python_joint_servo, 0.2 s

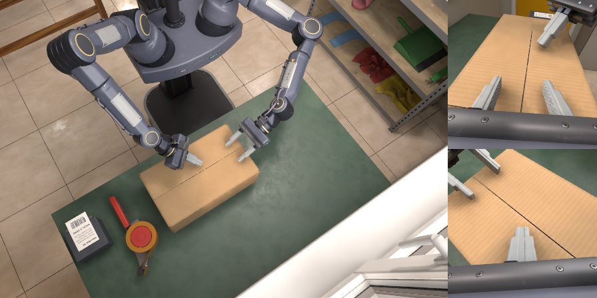R joints 33 39 17 105 40 20 71, 542 -223 941, 48 51 -72, 73 -69 0, 0. L joints 29 91 67 78 139 -35 -68, 572 -91 936, 10 -91 -40, -99 -11 0, 62. Torso joints 579. Base. Camera 894 -369 2074, -29 21 -94, 53 85 3
right.servo_j([0.568, 0.679, 0.291, 1.824, 0.698, 0.342, 1.235])
right.gripper.move(0.000)
left.servo_j([0.514, 1.595, 1.172, 1.357, 2.433, -0.610, -1.190])
left.gripper.move(0.062)
torso.move(0.579)
base.move(0.000, 0.000, 0.000)

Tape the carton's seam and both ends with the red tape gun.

right.servo_j([0.534, 0.586, 0.204, 1.823, 0.666, 0.422, 1.316])
right.gripper.move(0.040)
left.servo_j([0.510, 1.594, 1.162, 1.355, 2.428, -0.609, -1.184])
